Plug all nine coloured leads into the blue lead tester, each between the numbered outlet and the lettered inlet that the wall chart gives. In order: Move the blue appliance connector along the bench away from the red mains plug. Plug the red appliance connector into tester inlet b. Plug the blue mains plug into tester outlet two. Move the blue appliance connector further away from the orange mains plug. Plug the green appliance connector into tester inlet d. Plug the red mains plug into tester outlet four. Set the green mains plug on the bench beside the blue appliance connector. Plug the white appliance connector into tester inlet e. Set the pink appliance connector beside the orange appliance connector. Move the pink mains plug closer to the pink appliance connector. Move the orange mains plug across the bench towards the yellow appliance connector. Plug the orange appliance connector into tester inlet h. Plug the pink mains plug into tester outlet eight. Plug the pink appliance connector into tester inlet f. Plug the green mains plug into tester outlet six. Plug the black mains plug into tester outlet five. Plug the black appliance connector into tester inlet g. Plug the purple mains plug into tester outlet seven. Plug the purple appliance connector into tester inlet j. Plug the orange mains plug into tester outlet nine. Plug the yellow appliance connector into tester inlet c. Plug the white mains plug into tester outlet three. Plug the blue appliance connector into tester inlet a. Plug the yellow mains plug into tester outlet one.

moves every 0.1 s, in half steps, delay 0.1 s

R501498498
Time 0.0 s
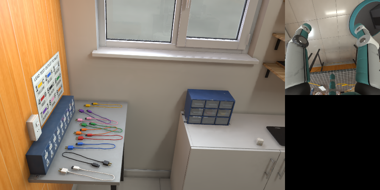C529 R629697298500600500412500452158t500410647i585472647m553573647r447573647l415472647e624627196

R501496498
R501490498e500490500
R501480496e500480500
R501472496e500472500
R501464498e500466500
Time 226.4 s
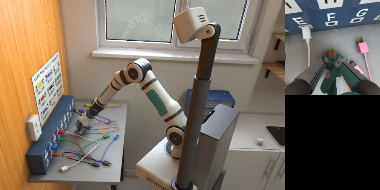C529 R410735545446584507575544549016t500524609i477509581m511512645r504492628l485491646e503609501

hold
hold
hold
R504498501
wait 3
R511478500
R518454503502502501500
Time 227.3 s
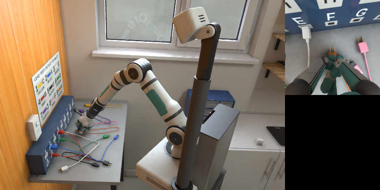C529 R411735545446584507575544549016t500524609i477509581m511512645r504492628l485491646e503609501

R531432514504512506500
R540418529508522512500
R540420552511530515500
R532432572512536513500
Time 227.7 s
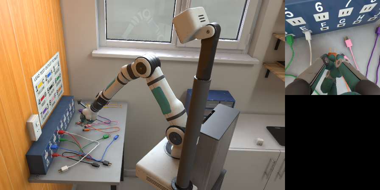C529 R417719550442580518577547542016t500524608i477509582m511512645r504493629l485491646e512600497

R524446587513538511500
R518456591512538509500
R516474569509530505500
R512488541504520501500
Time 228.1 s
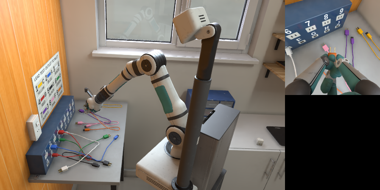C529 R422708569444573540583550524016t500524609i477509581m511512645r504492629l485491646e518596496

R510492530502514501500
R508494529503514499500
R510496530501514498500
R509496527501512498500
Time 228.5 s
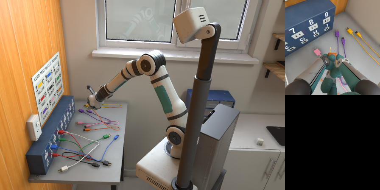C529 R424708576449571548585550515016t500524608i478509582m511512645r504493629l485491646e517597497

R511496532501514498500
R518500558499526497500
R526508587497538497500
R532518600491544496500
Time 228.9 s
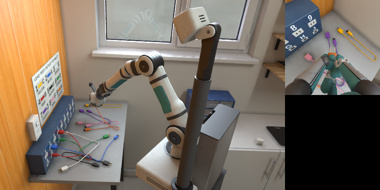C529 R428708587459573555587549501016t500524609i477509581m511512645r504493629l485491646e516599500

R536524602488544498500
R535534597484542498500
R535544593481538499500
R532552588480534501500
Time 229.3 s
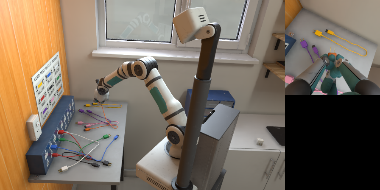C529 R435715609479580557583545467016t500524608i478509582m511512645r504493629l485491646e510609511

R531558581480530503500
R525556563483522504500
R519550546488514504500
R511538526492508503500
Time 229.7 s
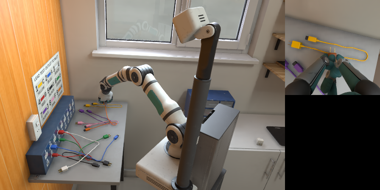C529 R442728625488587548574540446016t500524608i477509582m511512645r504493629l485491646e507625524

R506530511496504500500
R503520503
R503514499
R503506499
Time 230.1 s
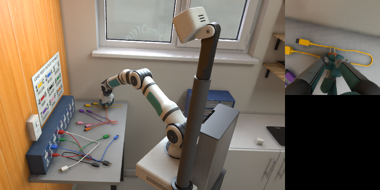C529 R443735628489589545572538442016t500524608i478509582m511512645r504493629l485491646e506632528

hold
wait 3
R501498498
R499498497
hold
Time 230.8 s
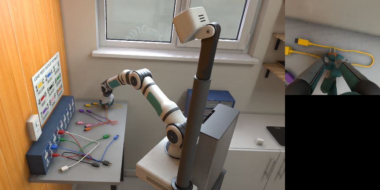C529 R443736627489589545572538442016t500524609i477509581m511512645r504493629l485491646e506632529

hold
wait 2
Rm506509499l490497499
hold
Rm506508499l490497499
